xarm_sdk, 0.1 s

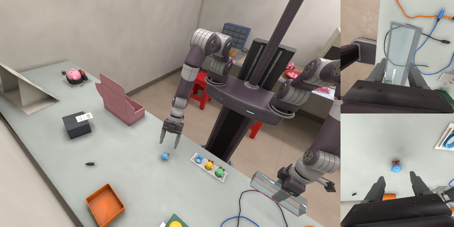R 499 -185 92, 41 14 -90, -31 95 1, 67. L 429 305 153, 0 0 -100, 100 2 0, 58. Base. Camera 941 71 739, -64 -40 -66, -60 79 12
right.set_servo_cartesian([499.1, -184.8, 92.2, 179.5, 25.6, -162.4])
right.set_gripper_position(609)
left.set_servo_cartesian([428.5, 304.9, 152.5, -179.9, 0.1, 91.0])
left.set_gripper_position(525)
base.move(0.0, 0.0, 0.0)

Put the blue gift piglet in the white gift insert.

right.set_servo_cartesian([510.8, -182.3, 69.2, 179.5, 26.1, -166.4])
right.set_gripper_position(582)
left.set_servo_cartesian([428.9, 304.9, 152.4, -179.9, 0.1, 91.0])
left.set_gripper_position(437)
base.move(0.0, 0.1, 0.0)
